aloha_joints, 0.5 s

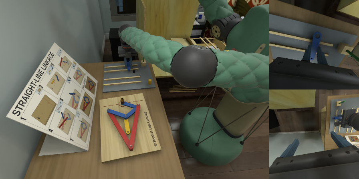R joints -18 126 26 100 124 -88 23, 685 -511 321, 0 0 -100, 0 100 0, 110. L joints 103 -1 -102 86 -76 79 -14, 692 -290 39, 0 1 -100, -99 15 0, 20. Torso joints 476. Camera 845 466 576, -17 -69 -71, -97 26 -1
[1.806, -0.012, -1.787, 1.509, -1.327, 1.373, -0.250, 0.18, -0.308, 2.195, 0.457, 1.740, 2.161, -1.540, 0.402, 1.00, 0.476]

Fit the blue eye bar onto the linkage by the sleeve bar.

[1.877, 0.118, -1.796, 1.577, -1.346, 1.484, -0.613, 0.00, -0.308, 2.196, 0.458, 1.740, 2.161, -1.540, 0.402, 1.00, 0.476]
